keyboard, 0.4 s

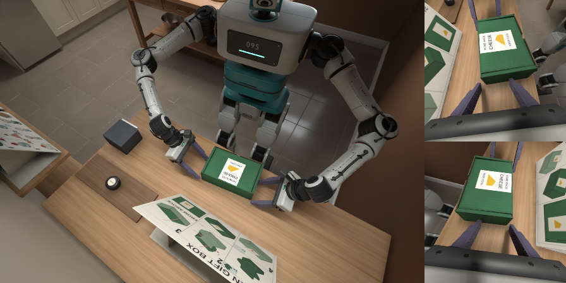R -72 813 393, 51 82 -25, -44 0 -90, 80. L 154 813 281, -51 82 25, 44 0 90, 80. Base. Camera 850, -3 84 54, 100 3 0

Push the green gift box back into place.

R> d20 s11 e5 L> d8 s31 e5
